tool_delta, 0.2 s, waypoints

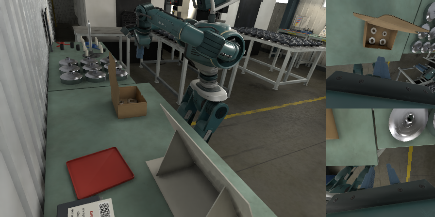R -130 417 1483, -1 98 -17, -54 14 83, 34. L -92 266 971, -13 93 33, -33 -36 87, 0. Base. Camera 1454, 4 49 87, 100 -9 0

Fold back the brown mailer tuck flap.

R545469496507501474500 L540538500489500500500 B500500500
